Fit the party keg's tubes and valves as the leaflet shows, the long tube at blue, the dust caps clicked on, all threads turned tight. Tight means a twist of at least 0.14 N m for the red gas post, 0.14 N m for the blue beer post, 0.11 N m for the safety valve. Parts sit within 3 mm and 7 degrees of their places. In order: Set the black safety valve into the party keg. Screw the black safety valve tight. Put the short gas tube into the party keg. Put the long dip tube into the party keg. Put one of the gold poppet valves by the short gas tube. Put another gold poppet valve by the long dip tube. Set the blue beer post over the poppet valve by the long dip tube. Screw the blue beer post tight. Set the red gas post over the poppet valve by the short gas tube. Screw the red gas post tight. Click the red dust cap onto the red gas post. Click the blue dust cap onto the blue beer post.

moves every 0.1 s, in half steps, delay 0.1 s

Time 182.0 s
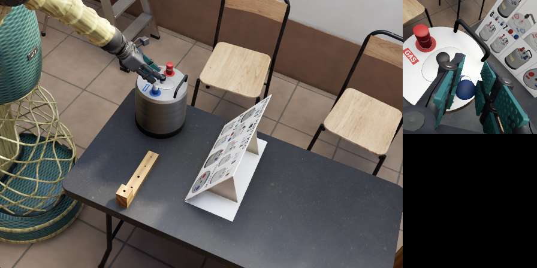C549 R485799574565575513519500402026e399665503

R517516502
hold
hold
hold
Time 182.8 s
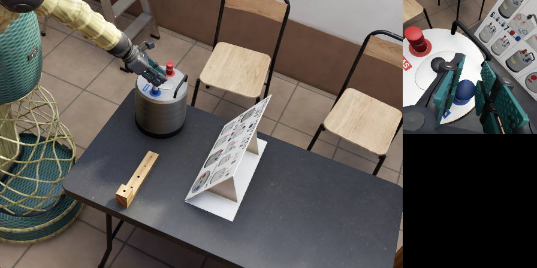C549 R489802575565575513519500402026e405669503

R500508502
R500508500e506504501
R500508500e506504499
R498510500e509508496
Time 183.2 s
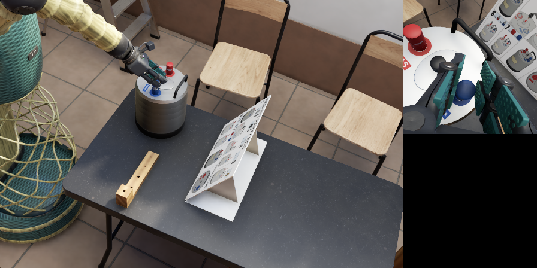C549 R489804575565575513519500402026e406670502

R500510500e509510494
R500508500e505508495
Re503504497
R500504502
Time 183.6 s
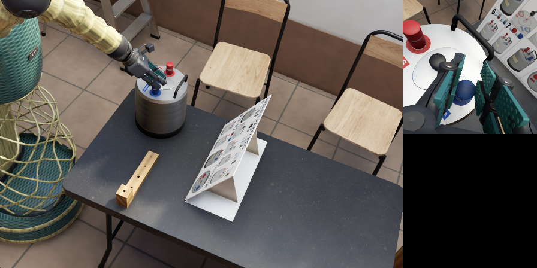C549 R488806575565575513519500402026e407672502

R500506502
R500506500
R500506500
R500508500
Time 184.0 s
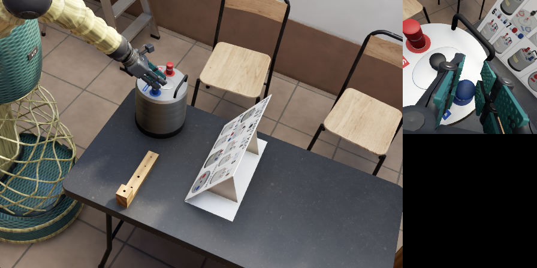C549 R488806575565575513519500402026e408673501

hold
R500500500
hold
hold
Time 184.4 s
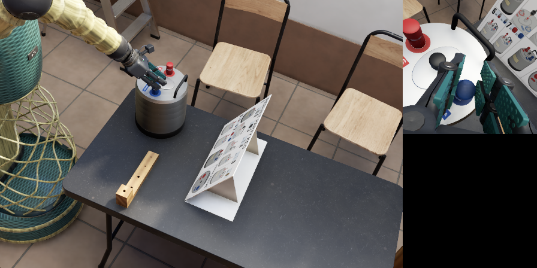C549 R488807575565575513519500402026e408673501

hold
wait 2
R500498502500500500512
hold
hold
